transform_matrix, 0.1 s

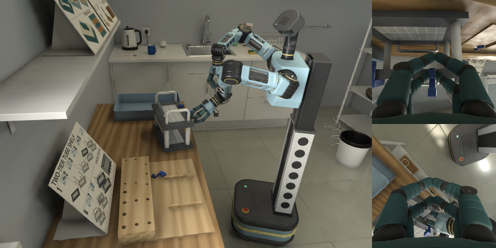R 426 -55 261, 0 0 -100, -94 33 0, 0, tips 19 -8 128, 19 3 126, -19 5 127, -19 -5 127. L 514 172 142, 69 42 -59, -51 86 1, 0, tips 19 8 130, 19 -5 130, -19 -12 131, -19 6 131. Base. Camera 317 1491 859, 16 -86 -49, -98 -19 2
right matrix: -0.331 -0.944 0.003 0.426 -0.944 0.331 0.001 -0.055 -0.002 -0.002 -1.000 0.261; gripper: 0.000; thumb: 0.019 -0.008 0.128; index: 0.019 0.003 0.126; middle: -0.019 0.005 0.127; ring: -0.019 -0.005 0.127
left matrix: -0.517 -0.508 0.689 0.514 -0.292 0.861 0.416 0.172 -0.804 0.014 -0.594 0.142; gripper: 0.000; thumb: 0.019 0.008 0.130; index: 0.019 -0.005 0.130; middle: -0.019 -0.012 0.131; ring: -0.019 0.006 0.131
base: 0.000 0.000 0.000

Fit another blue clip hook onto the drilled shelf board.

right matrix: -0.331 -0.944 0.003 0.426 -0.944 0.331 0.002 -0.055 -0.003 -0.003 -1.000 0.261; gripper: 0.002; thumb: 0.019 -0.013 0.130; index: 0.019 0.010 0.129; middle: -0.019 0.011 0.129; ring: -0.019 -0.011 0.129
left thumb: 0.019 0.007 0.130; index: 0.019 -0.001 0.129; middle: -0.019 -0.008 0.129; ring: -0.019 0.002 0.129
